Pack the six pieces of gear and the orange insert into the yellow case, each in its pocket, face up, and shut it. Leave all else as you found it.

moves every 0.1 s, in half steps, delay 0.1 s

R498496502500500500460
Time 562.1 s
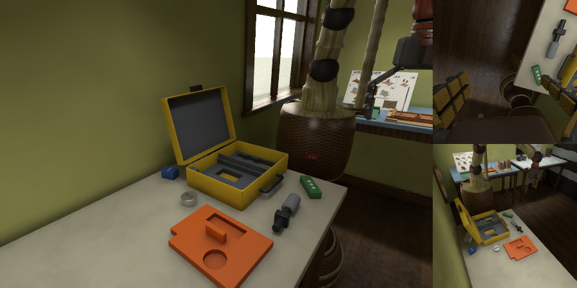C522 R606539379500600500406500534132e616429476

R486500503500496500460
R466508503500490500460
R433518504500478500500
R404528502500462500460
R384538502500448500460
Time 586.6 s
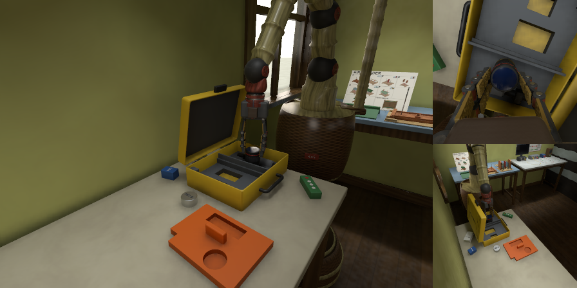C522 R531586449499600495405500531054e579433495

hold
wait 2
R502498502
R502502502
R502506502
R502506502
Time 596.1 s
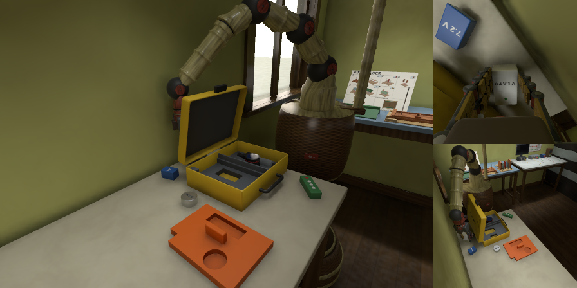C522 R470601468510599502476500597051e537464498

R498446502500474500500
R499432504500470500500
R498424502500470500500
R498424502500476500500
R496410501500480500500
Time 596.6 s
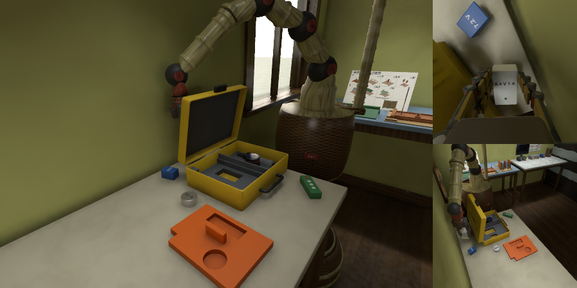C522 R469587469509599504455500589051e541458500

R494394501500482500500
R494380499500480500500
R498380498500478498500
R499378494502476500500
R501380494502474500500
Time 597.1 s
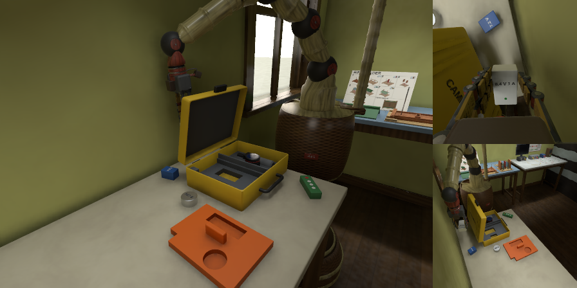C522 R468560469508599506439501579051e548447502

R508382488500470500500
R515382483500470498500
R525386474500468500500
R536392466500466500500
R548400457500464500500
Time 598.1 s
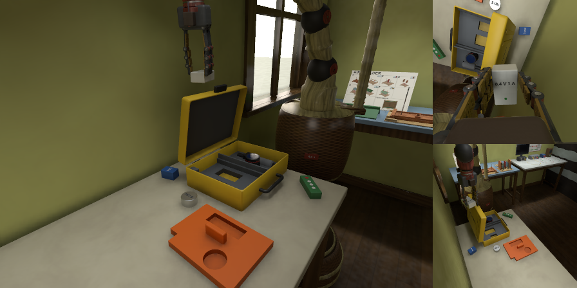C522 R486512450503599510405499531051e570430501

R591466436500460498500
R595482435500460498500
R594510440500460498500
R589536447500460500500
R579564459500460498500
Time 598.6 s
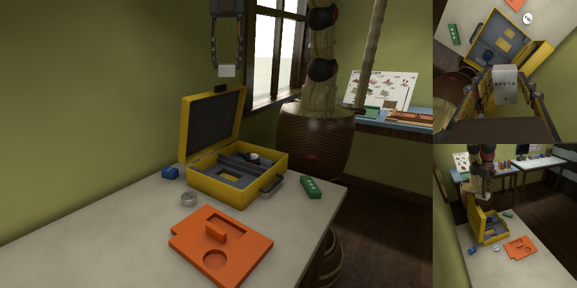C522 R509509434499599511400500496051e583425498

R569580469498460498500
R555596480498462498500
R544600485498462500500
R533606491500464500500
R523610495500464500500
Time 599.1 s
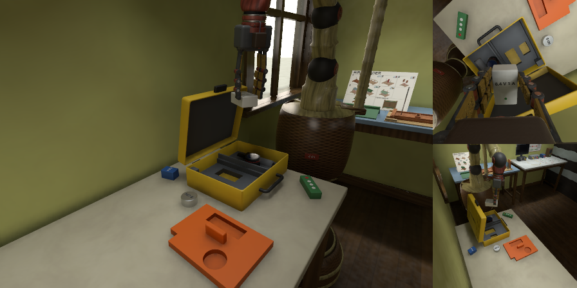C522 R523532427496599510407500462051e589425496

R512612499500466500500
R503612504500468500500
R491610506498470500500
R481610508498470500500
R472606512498472500500
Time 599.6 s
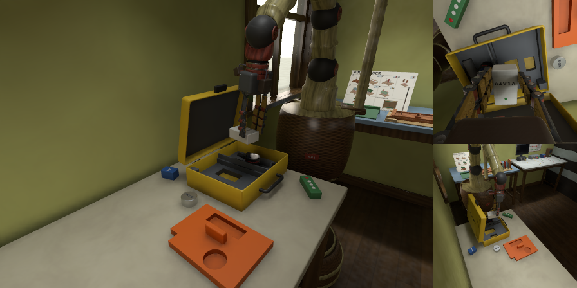C522 R524561426494599509422500437051e584432488

R468602513498476500500
R470586514498482502500
R472568514500486502500
R478552513500490502500
R484544512498492502500
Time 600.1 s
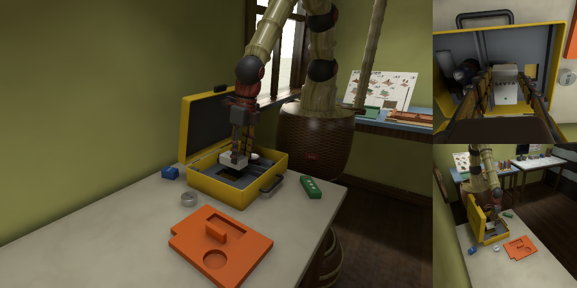C522 R517584429493599508435501424051e574442481

R488536511
R490528510500498502500
R495516507500498500500
hold
R502496502
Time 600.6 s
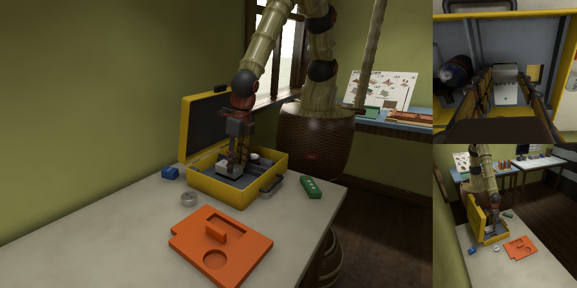C522 R514592431492599507437500422051e569447479

hold
hold
R500496500
R498500500
R500504502
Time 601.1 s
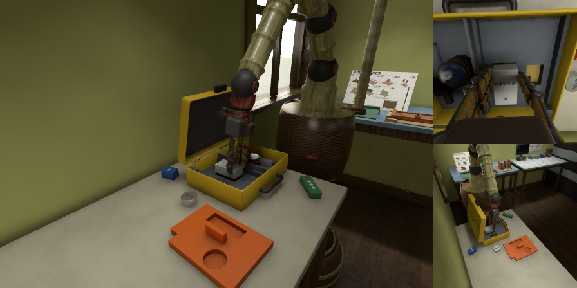C522 R514592431492599507437500422051e569447479

R502506502
R502506502
R502506502
R502508502
R502508502
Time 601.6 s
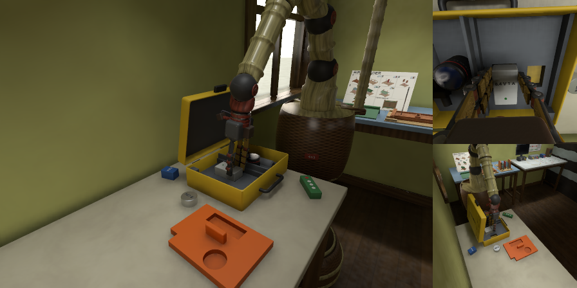C522 R513595431492599507437500422051e568449478

R502508502
R502506502
R502506502
R502508502
R502506502
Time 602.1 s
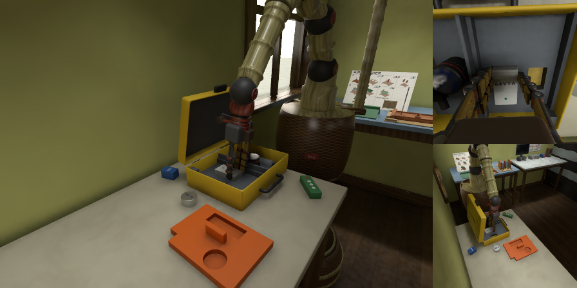C522 R513598431492599507437500422051e567450477

hold
hold
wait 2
R502496502500500500510
R502496502500500500507
hold
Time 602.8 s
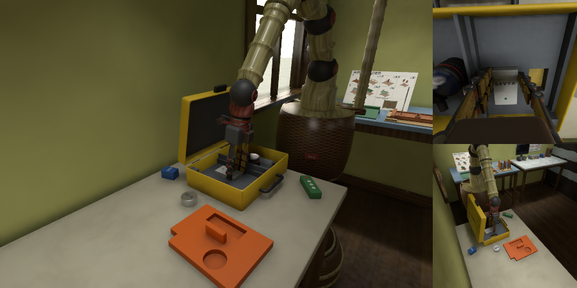C522 R513599431492599507437500422051e567451477

hold
hold
hold
R504494501
R502480502
R502464498
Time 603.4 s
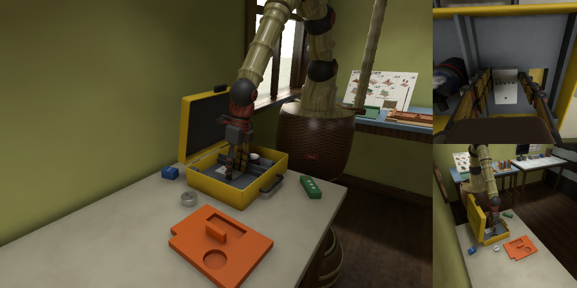C522 R513598431492599507437500422058e567451477

R497448484
R493444465
R482448434
R473458412500504500500
R461470402500512498500
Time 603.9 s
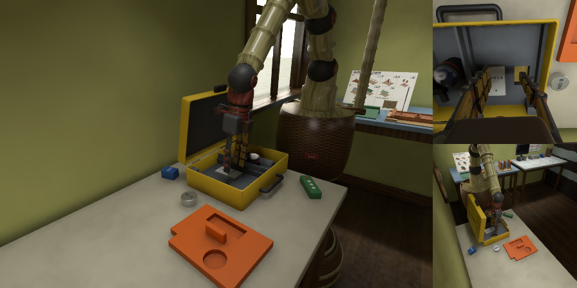C522 R511587422492599507437500422058e569448477

R451476402497520496514
R439482413495528495500
R427486423493532495500
R411494445493536495500
R399498466493538497500
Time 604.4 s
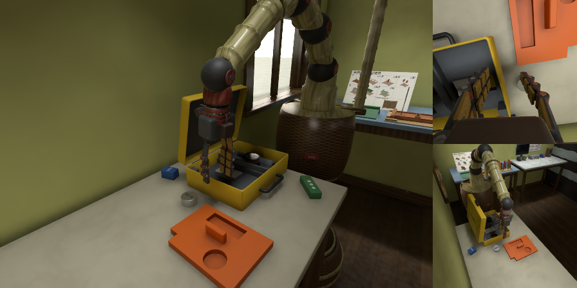C522 R495582399497600506422502437066e561462466

R392502492491542498500
R391502515489544498500
R396500540489546498500
R402496557489546498500
R410492568489546498500
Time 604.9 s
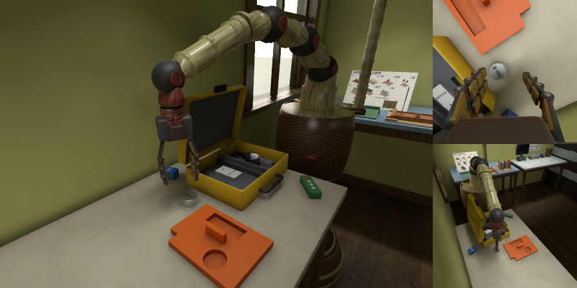C522 R468583400502600499404502471072e545481466

R415492573490546500500
R416490575492546500500
R420492576492544502500
R434496585492540502500
R458502593492538502500
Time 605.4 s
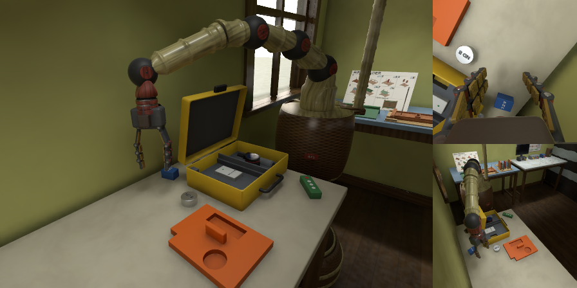C522 R446582418501600491401502510072e533486478

R489502592494532501500
R513504583495526503500
R529506570496520503500
R531508561498516500500
R531512553498514500500
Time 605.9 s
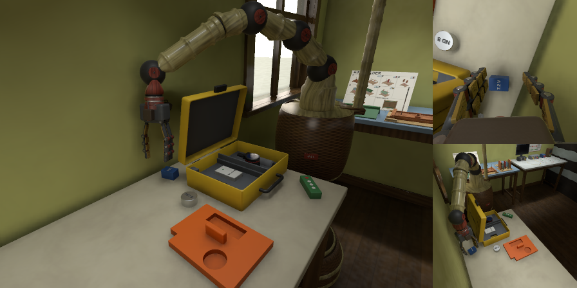C522 R445584439497599485406502534072e533473490

R529516549498512500500
R524518538500508500500
R517518523
R510512510
R505504505500500500500
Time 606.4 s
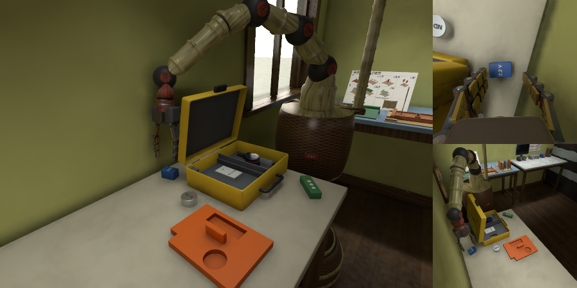C522 R451590448496599485409503541072e536467496

hold
hold
hold
hold
R507510496
